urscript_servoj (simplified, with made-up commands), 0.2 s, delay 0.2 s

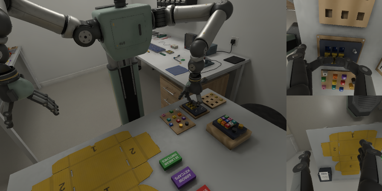R joints -7 126 -1 105 -70 32 23, 421 -525 262, 0 0 -100, 0 100 0, 126, tips 0 -75 145, 23 74 147, 0 74 147, -23 74 147. L joints 98 37 -117 112 -67 -2 -16, 467 181 33, 0 -1 -100, 100 2 0, 3, tips 0 12 129, 23 -80 145, 0 -10 131, -23 -84 143. Torso joints 714. Base. Camera 998 -339 603, -76 33 -56, 46 88 -10
right: servoj([-0.1296, 2.1960, -0.0124, 1.8289, -1.2289, 0.5524, 0.3941])
right: rq_move(0)
right: set_thumb([0.000, -0.075, 0.145])
right: set_index([0.023, 0.074, 0.147])
right: set_middle([0.000, 0.074, 0.147])
right: set_ring([-0.023, 0.074, 0.147])
left: servoj([1.7070, 0.6487, -2.0379, 1.9502, -1.1660, -0.0407, -0.2864])
left: rq_move(248)
left: set_thumb([0.000, 0.012, 0.129])
left: set_index([0.023, -0.080, 0.145])
left: set_middle([0.000, -0.010, 0.131])
left: set_ring([-0.023, -0.084, 0.143])
set_torso([0.714])
set_base([0.000, 0.000, 0.0000])

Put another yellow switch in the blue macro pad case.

right: servoj([-0.1323, 2.1920, -0.0129, 1.8326, -1.2255, 0.5460, 0.3980])
left: servoj([1.7440, 0.7416, -2.0693, 1.9320, -1.1624, -0.0132, -0.3982])
left: rq_move(245)
left: set_index([0.023, -0.099, 0.132])
left: set_ring([-0.023, -0.100, 0.131])
set_torso([0.717])
